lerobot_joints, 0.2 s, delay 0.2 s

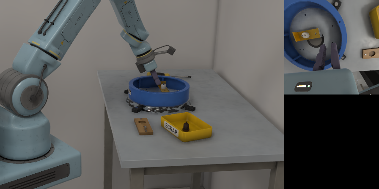R joints 0 36 17 105 -69 39 -99, 625 60 104, 38 -24 -89, -51 -86 2, 15. Torso joints 459. Camera -506 -1114 609, 63 70 -32, 75 -66 3
{"j1.pos": 0.0, "j2.pos": 36.4, "j3.pos": 17.1, "j4.pos": 104.9, "j5.pos": -69.2, "j6.pos": 39.4, "j7.pos": -98.9, "grip.pos": 21, "t1.pos": 459.2}

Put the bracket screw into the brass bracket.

{"j1.pos": 17.4, "j2.pos": 30.1, "j3.pos": 26.4, "j4.pos": 117.1, "j5.pos": -55.9, "j6.pos": 35.6, "j7.pos": -115.7, "grip.pos": 21, "t1.pos": 459.2}
